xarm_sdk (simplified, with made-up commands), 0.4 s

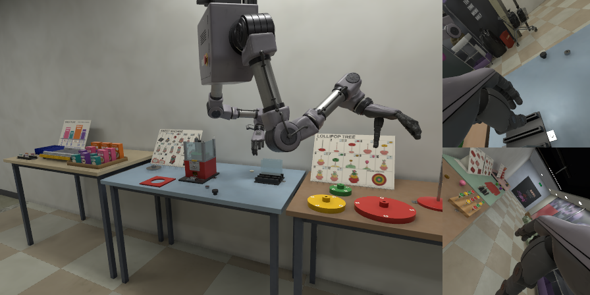R 480 -353 354, 5 -38 -92, 70 -64 30, 96, tips 15 -12 123, 26 105 124, 5 106 125, -16 106 122, -40 102 103. L 275 420 171, -2 -4 -100, 50 86 -4, 18, tips 15 -30 125, 22 -63 125, 5 -63 125, -11 -40 66, -27 -38 60. Base. Camera -276 -1058 524, 22 96 -20, 97 -23 -4
right.set_servo_cartesian([480.2, -352.7, 353.8, 161.8, 13.6, 43.0])
right.set_gripper_position(850)
right.move_thumb(15.0, -12.1, 123.1)
right.move_index(25.9, 105.4, 124.4)
right.move_middle(5.0, 106.3, 125.3)
right.move_ring(-16.1, 106.2, 121.7)
right.move_little(-39.7, 102.0, 103.2)
left.set_servo_cartesian([274.8, 419.5, 171.0, -177.7, 0.1, 149.7])
left.set_gripper_position(162)
left.move_thumb(14.8, -29.9, 124.7)
left.move_index(21.9, -63.3, 125.4)
left.move_middle(5.0, -63.2, 125.0)
left.move_ring(-11.3, -39.8, 65.7)
left.move_little(-27.1, -38.0, 59.7)
base.move(0.0, 0.0, 0.0)

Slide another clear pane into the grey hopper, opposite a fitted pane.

right.set_servo_cartesian([479.7, -353.5, 353.8, 161.7, 13.9, 42.9])
right.move_thumb(15.0, -12.0, 123.1)
left.set_servo_cartesian([274.2, 418.7, 170.6, -177.6, 0.2, 149.8])
left.move_thumb(14.9, -29.9, 124.7)
left.move_index(21.7, -63.0, 125.4)
left.move_middle(5.0, -62.9, 125.0)
left.move_ring(-11.5, -39.9, 65.4)
left.move_little(-27.4, -37.9, 59.8)
base.move(16.4, 30.8, -7.8)
